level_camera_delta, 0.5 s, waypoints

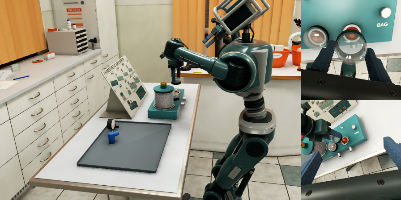R 333 326 1811, -74 68 -4, 31 39 87, 110. L 135 505 1688, 1 100 -2, 52 1 85, 54. Base. Camera 659, -1 35 93, 100 4 0

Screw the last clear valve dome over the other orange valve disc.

R500500500 L501529501500500500490 B500500500
